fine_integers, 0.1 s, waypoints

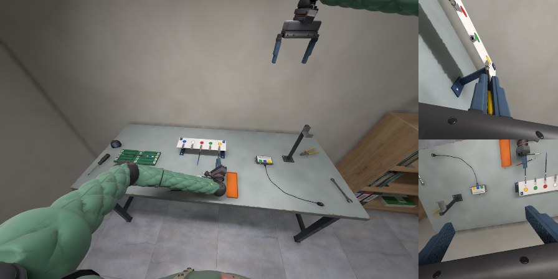R 800 -298 741, 0 0 -100, 0 100 0, 110. L 781 -35 120, 100 1 6, -4 -64 77, 5. Camera 151 -2 881, 74 3 -67, 4 -100 0
80024,-29826,74081,-10,-31398,-1,11000,78092,-3516,11979,16364,7830,17468,538

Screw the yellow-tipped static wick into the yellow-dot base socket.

79955,-29901,74090,-30,-31413,10,11000,78199,-3341,11904,18247,5099,19504,0
